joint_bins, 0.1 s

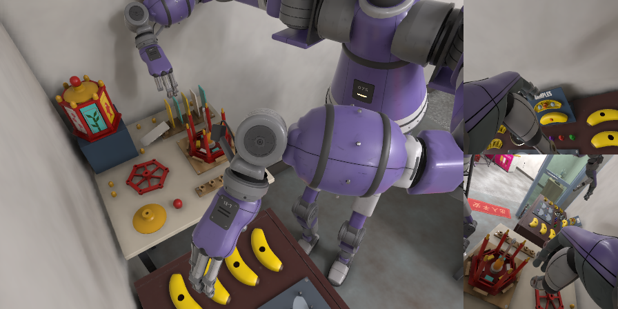R joints 122 111 -108 91 129 -82 -89, 264 -497 1021, 5 10 -99, 43 90 11, 15, tips 15 31 125, 24 62 126, 6 62 125, -10 41 66. L joints 110 16 -84 80 -122 81 -115, 605 -7 1114, 0 0 -100, -100 0 0, 96, tips 15 12 123, 21 -106 124, 4 -106 125, -13 -107 122. Torso joints 488. Base. Camera 759 192 1632, -48 -46 -75, -61 79 -8

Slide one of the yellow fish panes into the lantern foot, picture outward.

123 140 133 139 122 147 151 41 128 128 128 128 128 128 128 128 128 128 128 128 128 128 128 129 128 128 128 255 128 128 128 128 128 128 128 128 128 128 128 128 128 128 128 128
